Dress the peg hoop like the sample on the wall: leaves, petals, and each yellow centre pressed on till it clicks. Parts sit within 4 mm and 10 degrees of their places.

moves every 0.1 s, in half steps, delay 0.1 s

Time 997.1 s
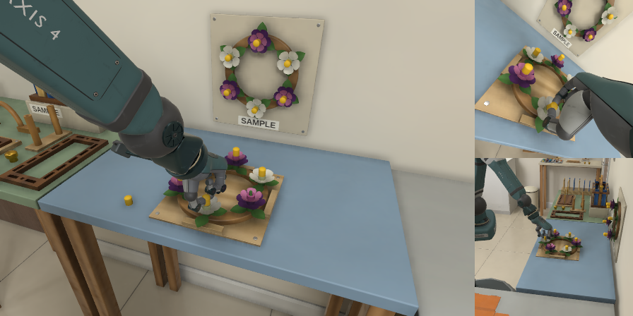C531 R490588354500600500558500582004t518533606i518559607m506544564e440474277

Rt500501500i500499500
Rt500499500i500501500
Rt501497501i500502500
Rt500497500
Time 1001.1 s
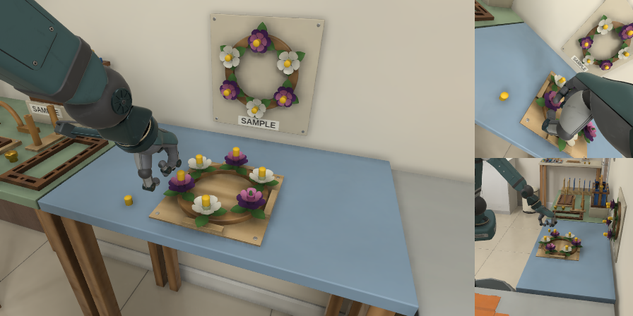C531 R466582362501600500536500593008t517530607i518564608m506544574e433473271

R412554528501478503500
R435548521502484501500
R456536512502490501500
R475520507
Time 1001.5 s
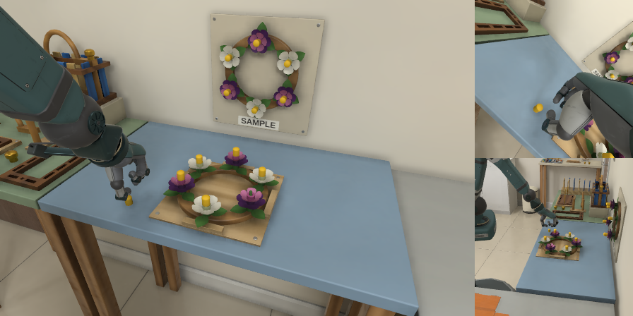C531 R451592367500600500523500597008t517530607i518564608m506544574e434474279

R490508504499498502500
hold
hold
R498512499
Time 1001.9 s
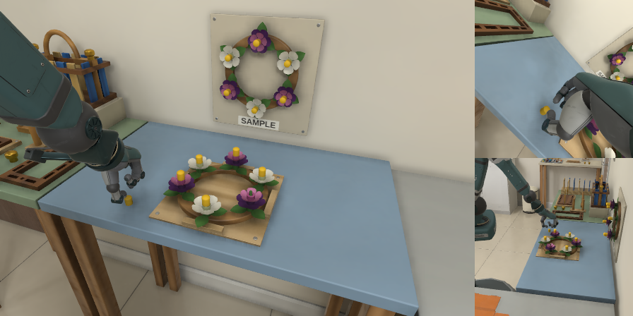C531 R449593368500600500521500598008t517530607i518564608m506544574e434474282

R498524499
R499528502
R499524502
R500514500
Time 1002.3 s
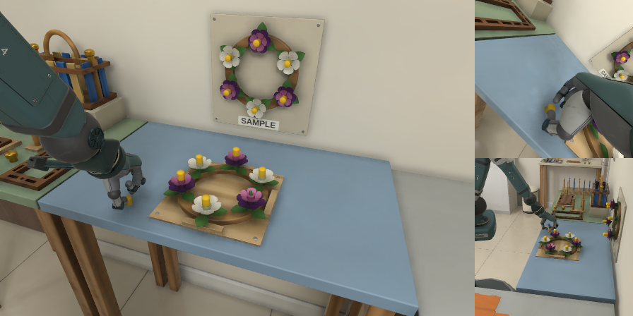C531 R448598368500600500521500598008t517530607i518564608m506544574e435475285

hold
hold
R500500500t501505500i501495500
hold
hold
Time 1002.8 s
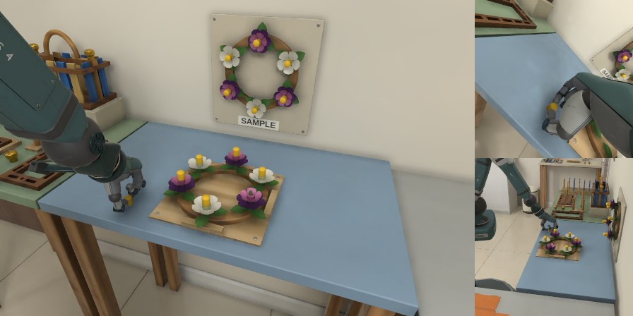C531 R448599368500600500521500598006t518532607i518562608m506544574e435476287

Rt500499499i500500499
Rt500501498i500498498m500500499
Ri500497498m500500497
Rt500503499
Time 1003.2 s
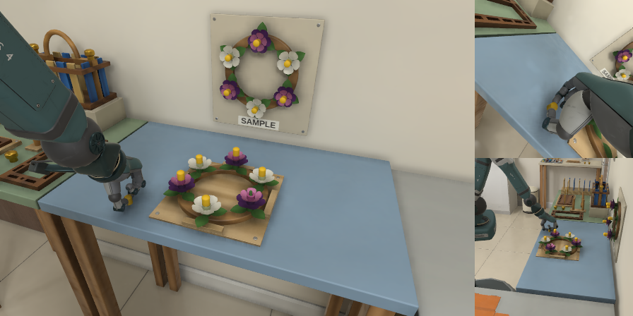C531 R448599368500600500521500598004t518533606i518561607m506544574e435476287

Rm500500497
Ri500497499m500500497
Rm500500497
Rm500500497
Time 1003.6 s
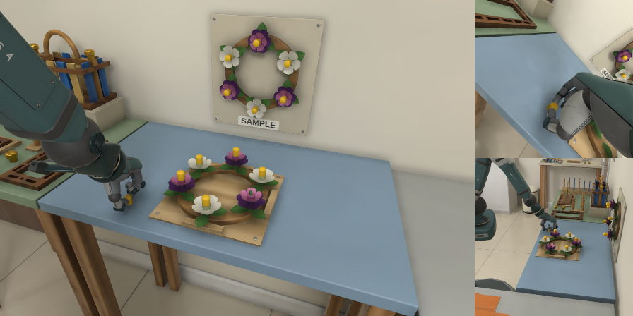C531 R448599368500600500521500598004t518533606i518560607m506544569e435476287

R502498501m500500497
R510484498500502500500
R521466496500506500500t500503498m500500497
R542448492500510500500
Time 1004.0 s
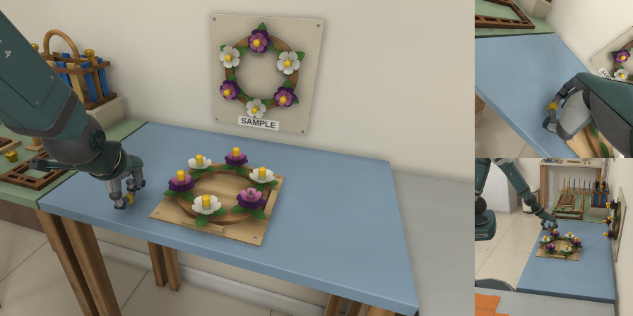C531 R450597368500600500522500597004t518533606i518560607m506544566e435476286

R560436490500516500500
R577434487500520500500
R587440484500522500500
R594456483500524500500
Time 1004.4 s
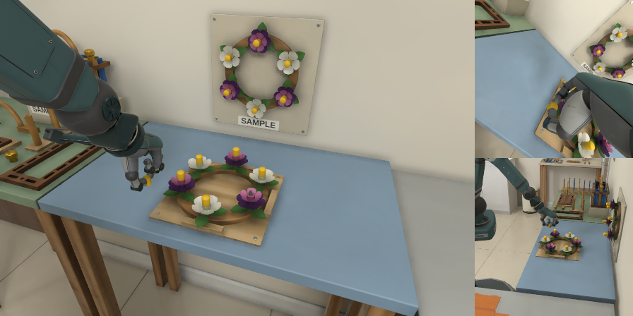C531 R463584366500600500534500594003t517533606i518560607m506544564e434473276

R601472481500524500500
R605490481498524499500
R610502481498524499500
R610510481501524498500
